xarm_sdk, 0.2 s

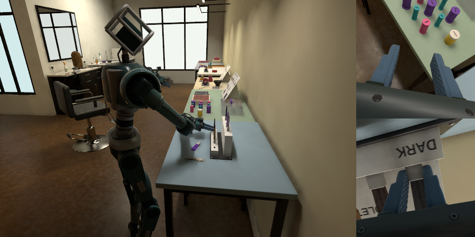R 543 -57 58, 82 -50 -30, 52 85 2, 21. L 413 462 268, 74 27 -62, 34 -94 0, 44. Base. Camera -149 -1133 619, 36 86 -36, 92 -39 -2
right.set_servo_cartesian([542.6, -56.6, 58.2, 177.1, 72.6, 145.7])
right.set_gripper_position(162)
left.set_servo_cartesian([413.3, 461.8, 267.8, -179.7, -51.9, 19.4])
left.set_gripper_position(340)
base.move(0.0, 0.0, 0.0)

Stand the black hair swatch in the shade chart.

right.set_servo_cartesian([543.4, -55.9, 55.2, 177.1, 72.6, 145.7])
right.set_gripper_position(294)
left.set_servo_cartesian([413.1, 461.8, 267.8, -179.7, -51.9, 19.5])
base.move(-0.1, 0.1, 0.0)
